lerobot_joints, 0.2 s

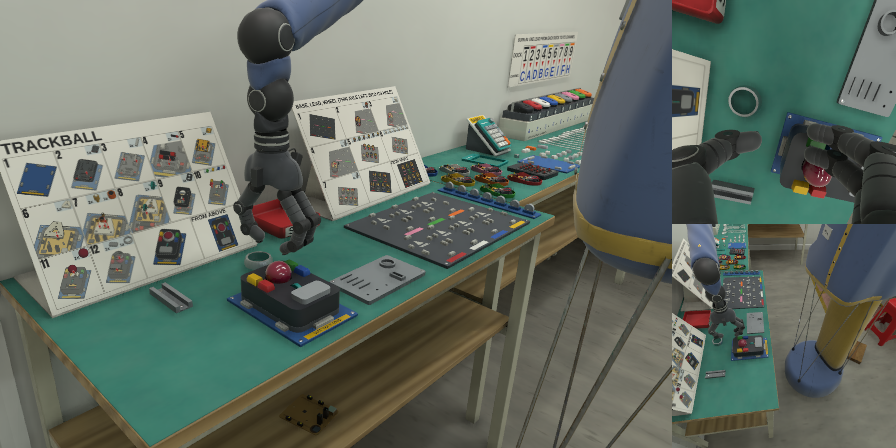R joints 94 23 -114 109 -68 -3 1, 660 -38 69, -1 0 -100, -99 11 1, 52, tips 0 -38 162, 15 37 164, -15 36 164. Torso joints 754. Camera 166 733 483, 40 -83 -38, -90 -44 3
{"j1.pos": 94.1, "j2.pos": 23.1, "j3.pos": -114.0, "j4.pos": 109.3, "j5.pos": -68.0, "j6.pos": -3.5, "j7.pos": 1.2, "grip.pos": 34, "thumb_x.pos": 0.0, "thumb_y.pos": -38.2, "thumb_z.pos": 162.3, "index_x.pos": 15.2, "index_y.pos": 36.6, "index_z.pos": 164.0, "middle_x.pos": -15.2, "middle_y.pos": 36.4, "middle_z.pos": 164.1, "t1.pos": 754.1}

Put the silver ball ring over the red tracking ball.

{"j1.pos": 93.2, "j2.pos": 24.7, "j3.pos": -115.3, "j4.pos": 104.2, "j5.pos": -66.3, "j6.pos": -3.3, "j7.pos": -8.7, "grip.pos": 34, "thumb_x.pos": 0.0, "thumb_y.pos": -38.8, "thumb_z.pos": 162.5, "index_x.pos": 15.2, "index_y.pos": 36.9, "index_z.pos": 164.1, "middle_x.pos": -15.2, "middle_y.pos": 36.5, "middle_z.pos": 164.3, "t1.pos": 753.1}
